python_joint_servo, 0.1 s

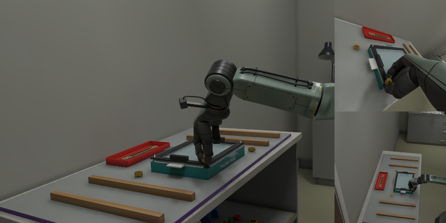R joints 5 10 96 -33 -88 61, 587 -156 78, 1 1 -100, 34 -94 0, 15, tips 18 39 148, 31 73 149, 8 73 149, -13 52 68. Torso joints 709. Base. Camera 451 879 370, 22 -96 -15, -97 -22 -6
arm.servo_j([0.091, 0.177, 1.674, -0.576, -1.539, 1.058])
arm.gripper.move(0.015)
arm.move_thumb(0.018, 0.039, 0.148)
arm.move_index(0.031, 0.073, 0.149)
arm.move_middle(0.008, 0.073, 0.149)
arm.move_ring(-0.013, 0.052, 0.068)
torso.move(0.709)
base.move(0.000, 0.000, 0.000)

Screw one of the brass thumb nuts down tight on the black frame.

arm.servo_j([0.055, 0.282, 1.528, -0.657, -1.719, 1.368])
arm.gripper.move(0.000)
arm.move_thumb(0.022, 0.055, 0.143)
arm.move_index(0.030, 0.066, 0.147)
arm.move_middle(0.008, 0.068, 0.147)
